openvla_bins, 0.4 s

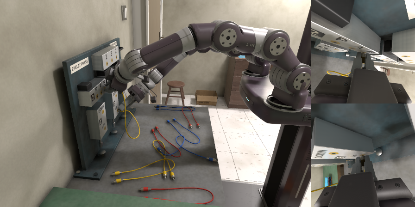R -159 22 1009, -70 70 -11, 11 27 96, 12. L -182 -62 822, -56 29 78, 11 -90 42, 12. Base. Camera 592, 0 -91 -42

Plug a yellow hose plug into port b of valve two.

137 133 125 128 128 127 73 140 131 130 128 128 128 74 128 128 128
